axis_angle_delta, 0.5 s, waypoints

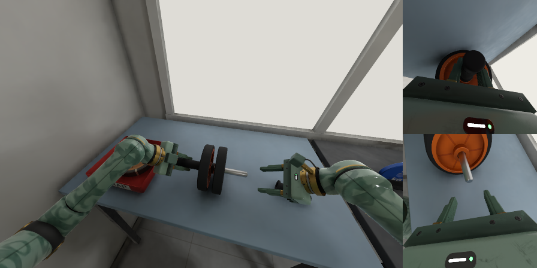R 473 -145 97, 35 66 -66, 93 -16 34, 62. L 508 128 78, 40 -66 -64, 83 -4 56, 31. Base. Head 10 38. Camera 180 15 496, 77 14 -62, 17 -98 0

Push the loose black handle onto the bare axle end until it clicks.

right position: 0.1 -17.4 -3.6; rotation: 0.12 0.90 -0.43 22.1
left position: 0.0 0.0 0.0; rotation: -0.99 0.14 0.08 0.2; gripper: 0.0
base: 0.0 0.0 0.0
